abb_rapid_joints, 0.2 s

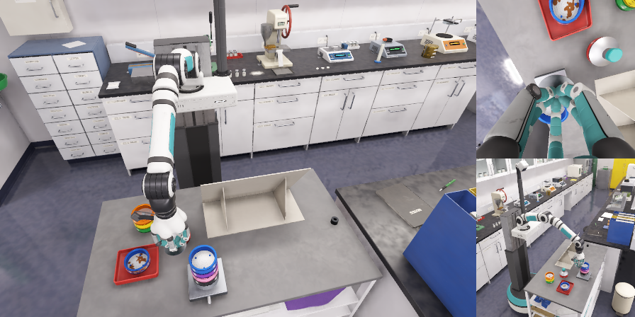R joints 11 66 53 0 59 -118, 769 -134 198, 3 0 -100, -29 96 -1, 7, tips 0 -11 146, 13 -4 146, 7 11 146, -6 9 146, -9 -3 146. Torso joints 836. Base. Camera 1287 -45 943, -75 17 -64, 23 97 -1
MoveAbsJ [10.8,65.9,52.8,0.2,59.4,-117.7], vmax, fine, tool0;
g_MoveTo 7.1;
Set_thumb [0.0,-10.9,146.0];
Set_index [12.9,-4.1,146.3];
Set_middle [7.5,10.7,146.5];
Set_ring [-5.8,9.0,146.1];
Set_little [-9.0,-2.7,145.6];
Set_torso [835.7];
Set_base [0.0,0.0,0.0];

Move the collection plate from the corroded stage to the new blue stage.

MoveAbsJ [7.2,68.4,46.1,0.3,63.7,-114.1], vmax, fine, tool0;
g_MoveTo 0.0;
Set_thumb [-1.0,2.0,138.2];
Set_index [-4.9,1.7,135.1];
Set_middle [-2.8,-6.2,134.4];
Set_ring [5.0,-5.1,135.1];
Set_little [6.0,3.8,134.7];
